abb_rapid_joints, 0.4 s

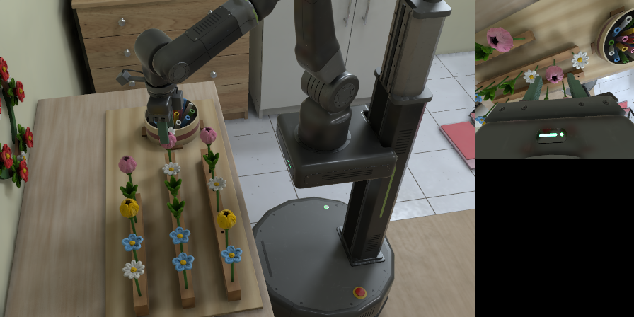R joints -24 26 84 0 70 39, 510 130 210, 0 0 -100, -26 -97 0, 52. Torso joints 436. Base. Camera 505 1095 1030, -12 -71 -69, -98 17 0
MoveAbsJ [-24.1,25.9,84.3,0.0,69.8,39.1], vmax, fine, tool0;
g_MoveTo 51.5;
Set_torso [436.2];
Set_base [0.0,0.0,0.0];

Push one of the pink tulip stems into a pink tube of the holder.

MoveAbsJ [-24.1,27.7,86.5,0.0,65.8,39.1], vmax, fine, tool0;
